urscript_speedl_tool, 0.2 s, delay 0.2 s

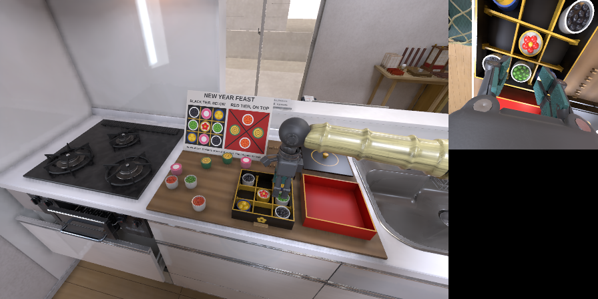R 200 545 485, 0 100 0, 22 0 98, 58. Base. Camera 651, 0 61 79, 100 0 0

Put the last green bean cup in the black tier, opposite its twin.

speedl(in_tool([0.233, 0.011, -0.029, 0.00, 0.00, 0.00]), a=5)
rq_move(123)
set_base([0.000, 0.000, 0.00])
